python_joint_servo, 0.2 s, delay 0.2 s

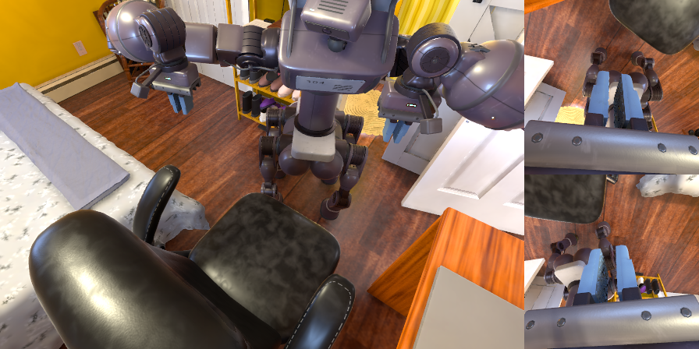R joints 9 98 63 133 -68 106 -118, 515 -365 998, 2 -1 -100, -15 -99 0, 13. L joints 121 67 -43 134 -71 110 -87, 553 126 1004, 4 -1 -100, -8 -100 1, 10. Torso joints 46. Camera 1018 -78 1377, -63 -12 -77, -16 99 -1
right.servo_j([0.155, 1.703, 1.098, 2.321, -1.190, 1.854, -2.057])
right.gripper.move(0.013)
left.servo_j([2.111, 1.169, -0.743, 2.337, -1.241, 1.913, -1.514])
left.gripper.move(0.010)
torso.move(0.046)

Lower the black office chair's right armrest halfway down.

right.servo_j([0.061, 1.777, 0.910, 2.133, -1.401, 1.629, -2.041])
right.gripper.move(0.000)
left.servo_j([2.213, 1.151, -0.992, 2.101, -1.445, 1.763, -1.865])
left.gripper.move(0.001)
